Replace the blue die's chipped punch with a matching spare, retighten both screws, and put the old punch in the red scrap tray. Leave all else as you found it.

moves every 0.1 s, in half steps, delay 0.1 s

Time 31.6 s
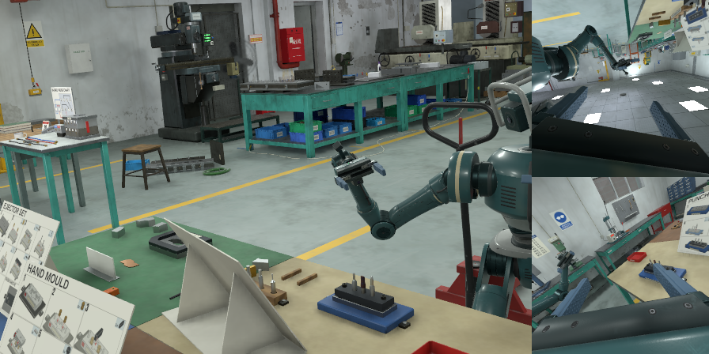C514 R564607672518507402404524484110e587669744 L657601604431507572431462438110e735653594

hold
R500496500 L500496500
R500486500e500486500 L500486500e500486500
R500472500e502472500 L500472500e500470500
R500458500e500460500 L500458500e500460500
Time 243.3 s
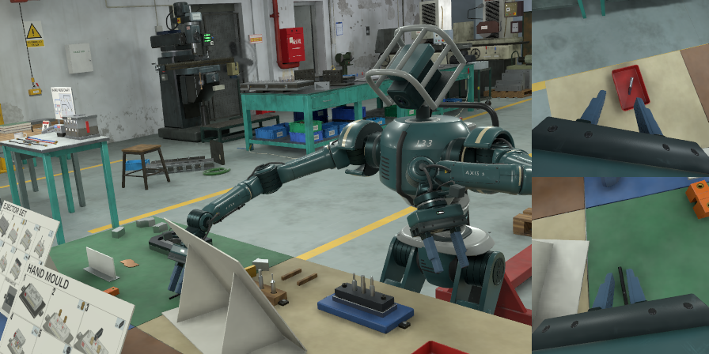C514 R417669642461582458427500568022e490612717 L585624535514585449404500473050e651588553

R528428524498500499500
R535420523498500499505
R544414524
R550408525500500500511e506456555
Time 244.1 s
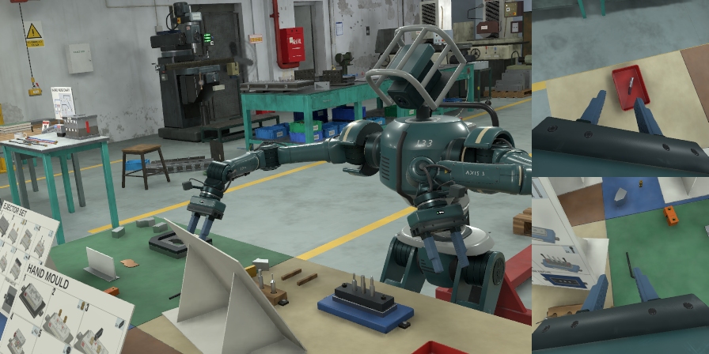C514 R435635652460582458427500569050e492598740 L585624535514585449404500473050e651588553

R512480503
hold
R500500500
R500500500
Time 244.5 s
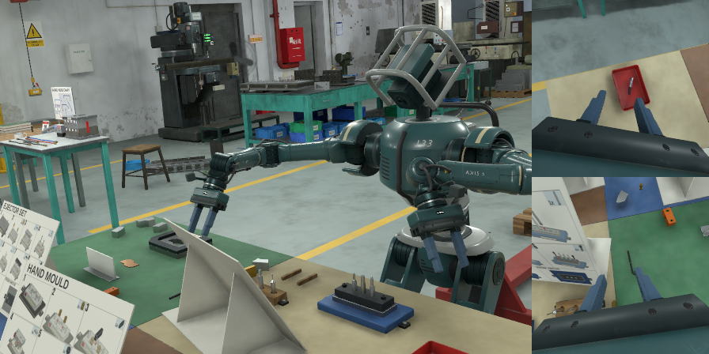C514 R437632653461582458427500569050e493596742 L585624535514585449404500473050e651588553

hold
hold
hold
hold
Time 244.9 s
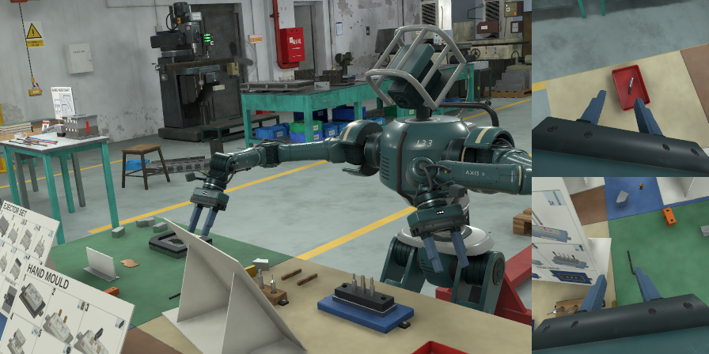C514 R437631653461582458427500568050e493596742 L585624535514585449404500473050e651588553

hold
hold
hold
hold
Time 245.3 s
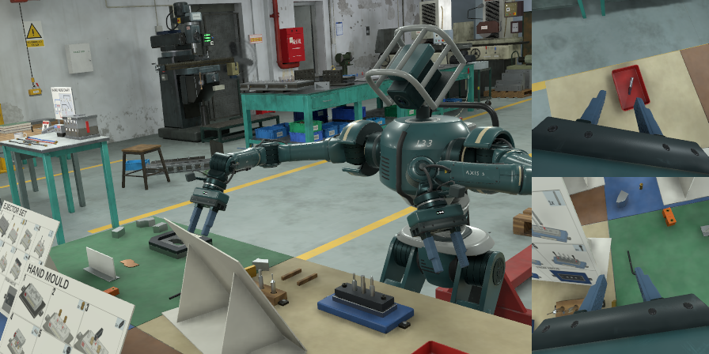C514 R437631653461582458427500568050e493596742 L585624535514585449404500473050e651588553

done
